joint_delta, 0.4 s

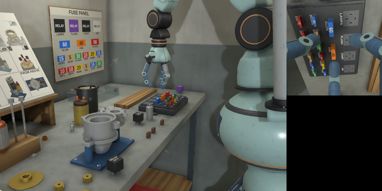R joints 17 17 129 4 26 13, 339 -110 109, 1 -1 -100, 83 -55 1, 47, tips 0 -32 147, 27 16 147, -27 16 146. Torso joints 282. Base. Camera -36 836 329, 41 -88 -26, -91 -42 0

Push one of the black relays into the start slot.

R448490516493495735501t500500500i500500500m500500500
